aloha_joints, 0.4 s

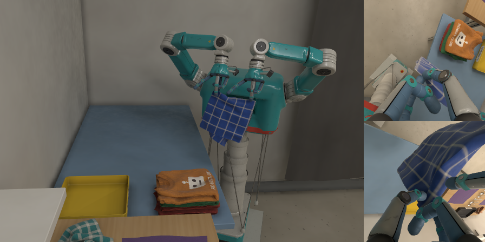R joints 134 47 -87 93 114 -87 73, 445 -70 371, 35 1 -94, 94 1 35, 2, tips 0 -4 121, -17 0 79, 0 11 124, -98 0 106. L joints 128 48 -80 94 110 -92 -105, 448 77 368, 34 0 -94, 94 0 34, 0, tips 0 5 121, -17 0 79, 0 -8 122, -98 0 106. Torso joints 353. Base. Camera 1758 164 786, -89 -26 -38, -30 95 4
[2.241, 0.829, -1.396, 1.636, 1.916, -1.597, -1.839, 0.00, 0.000, 0.005, 0.121, -0.017, 0.000, 0.079, 0.000, -0.008, 0.122, -0.098, 0.000, 0.106, 2.333, 0.825, -1.511, 1.629, 1.986, -1.517, 1.269, 0.02, 0.000, -0.004, 0.121, -0.017, 0.000, 0.079, 0.000, 0.011, 0.124, -0.098, 0.000, 0.106, 0.353, 0.000, 0.000, 0.000]

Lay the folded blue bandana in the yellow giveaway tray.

[2.243, 0.830, -1.398, 1.637, 1.916, -1.600, -1.831, 0.00, 0.000, 0.001, 0.118, -0.017, 0.000, 0.079, 0.000, 0.000, 0.118, -0.098, 0.000, 0.106, 2.333, 0.827, -1.511, 1.632, 1.986, -1.516, 1.270, 0.00, 0.000, 0.001, 0.118, -0.017, 0.000, 0.080, 0.000, 0.002, 0.120, -0.098, 0.000, 0.106, 0.353, -0.022, -0.013, 0.229]
